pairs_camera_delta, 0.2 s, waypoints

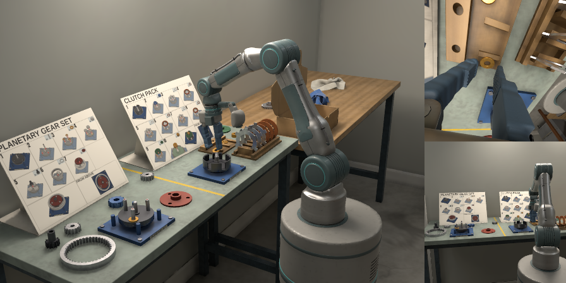R 24 20 2138, 13 95 27, 83 4 -56, 34. Base. Camera 838, -2 -93 -36

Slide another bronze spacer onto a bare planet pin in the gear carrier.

position x=-1 y=+13 z=+6 rotation rx=+0.1 ry=+0.0 rz=+0.1 | base forward=+0 left=+0 turn_left=+0.0
